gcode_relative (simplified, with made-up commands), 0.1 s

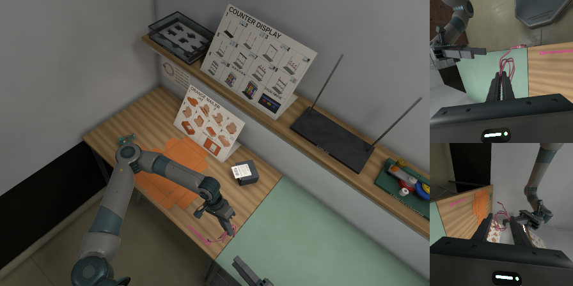R 459 -80 1110, 15 98 -11, 4 11 99, 50. L 530 17 1127, -1 -55 -84, 0 84 -55, 6. Base. Camera 125 -74 2308, 49 29 -82, 64 -76 11

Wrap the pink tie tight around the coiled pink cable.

T1 G91 G1 X-12.1 Y7.4 Z-18.2 A-1.1 B-0.1 C-1.5 S49.6
T2 G91 G1 X-1.0 Y4.2 Z-19.9 A5.9 B0.1 C0.0 S0.0
